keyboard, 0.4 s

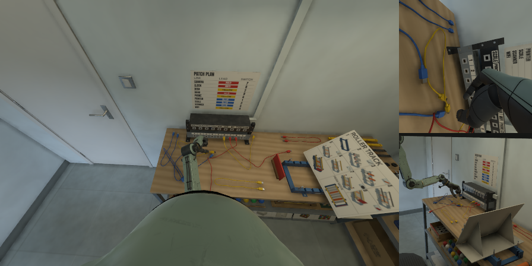R 48 845 546, 63 77 11, -19 1 98, 17, tips 19 31 149, 20 81 150, 8 52 90, -13 48 80. Base. Head 2 51. Camera 944, 0 78 63, 100 0 0

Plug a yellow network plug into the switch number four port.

> d6 f18 i1 e4 l3
